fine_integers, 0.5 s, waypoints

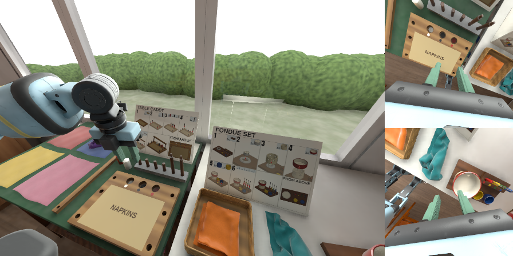R 375 -346 275, -1 1 -100, 72 -69 -1, 42. L 413 299 283, 8 1 -100, 19 -98 1, 39. Base. Head 17 32. Camera 194 24 571, 81 25 -53, 29 -96 0
37541,-34647,27508,-28811,-12237,46,4180,41344,29909,28281,-31238,-3064,-1323,3870,0,0,0,2986,5507

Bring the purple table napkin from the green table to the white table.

37025,-34429,27772,-28848,-12258,-19,4180,40825,30135,28425,-31262,-3072,-1404,3870,-5015,2354,1,3009,5506
